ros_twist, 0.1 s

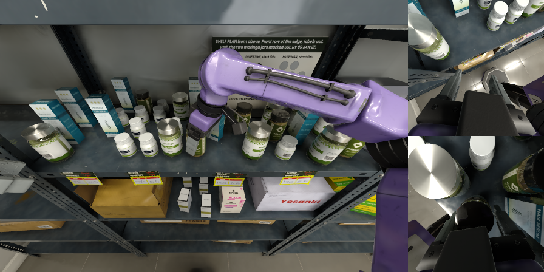R 444 15 1272, 13 22 -97, 86 -51 0, 79. L 302 398 1301, 43 -30 -85, -57 -82 0, 65. Base. Head 0 40. Camera 136 1 1552, 77 0 -64, 0 -100 0

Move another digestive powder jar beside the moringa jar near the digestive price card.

right_twist: {linear: {x: 0.030, y: 0.032, z: 0.005}, angular: {x: 0.00, y: 0.00, z: 0.06}}
right_gripper: {position: 0.079}
left_twist: {linear: {x: 0.000, y: 0.000, z: 0.000}, angular: {x: 0.00, y: 0.00, z: 0.00}}
left_gripper: {position: 0.065}
cmd_vel: {linear: {x: 0.000, y: 0.000}, angular: {z: 0.00}}
head: {pan: 0.00, tilt: 0.00}
